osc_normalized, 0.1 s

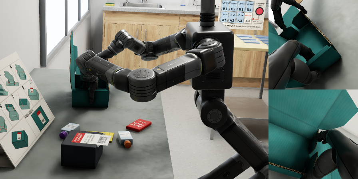R 501 -131 926, 11 19 -98, 99 0 11, 96, tips 15 -16 121, 21 109 122, 4 110 123, -13 110 120, -28 107 100. L 499 88 887, 3 -3 -100, 2 100 -3, 14, tips 16 -26 124, 23 -54 124, 6 -56 123, -10 -43 52, -23 -42 50. Base. Camera 332 1827 1490, -1 -95 -30, -100 -1 4

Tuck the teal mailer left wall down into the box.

[0.004, 0.001, -0.002, 0.000, 0.000, 0.000, -1.00, 0.000, 0.000, 0.000, 0.000, 0.000, 0.000, 0.000, 0.000, 0.000, 0.000, 0.000, 0.000, 0.000, 0.000, 0.000, 0.002, -0.001, 0.026, 0.003, -0.006, -0.002, 1.00, 0.006, -0.049, -0.019, -0.005, 0.024, -0.011, -0.003, 0.024, -0.009, 0.000, 0.000, 0.000, 0.003, 0.006, 0.008, 0.000, 0.000, 0.000]
